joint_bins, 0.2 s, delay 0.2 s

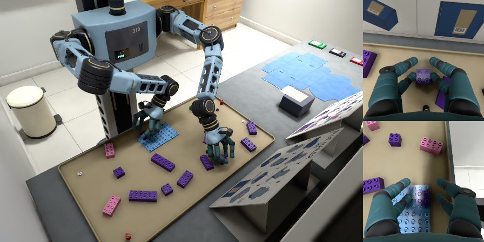R joints 98 8 -118 103 -87 101 92, 364 -118 54, 2 -63 -78, -100 -3 0, 49, tips 19 -33 131, 19 33 131, -19 33 131, -19 -33 131. L joints 92 10 -120 68 -120 51 -6, 669 67 41, 63 6 -78, 9 -100 0, 21, tips 19 19 131, 19 -19 131, -19 -22 132, -19 22 132. Torso joints 617. Base. Camera 987 -468 805, -53 48 -70, 64 77 4

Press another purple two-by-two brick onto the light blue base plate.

140 154 116 140 96 109 74 62 128 131 128 128 125 127 128 125 127 128 131 127 140 139 128 160 123 139 142 48 128 128 128 128 129 128 128 129 127 128 126 127 128 128 128 128
